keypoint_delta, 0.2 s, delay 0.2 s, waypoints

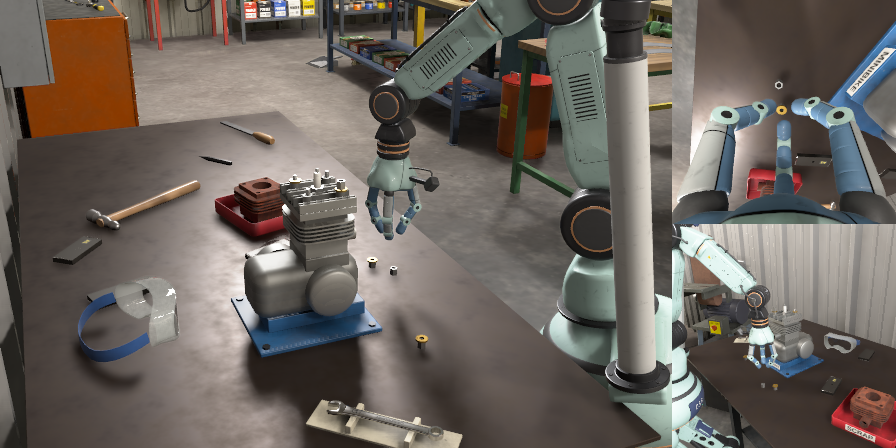R 103 610 1328, 0 100 0, -95 0 -31, 22, tips 0 -19 146, 16 9 147, -17 10 147. Base. Camera 711, 0 41 91, 100 0 0

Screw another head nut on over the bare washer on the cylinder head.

R508559505496500515502500485t500501500i500501500m500499500 B500500500
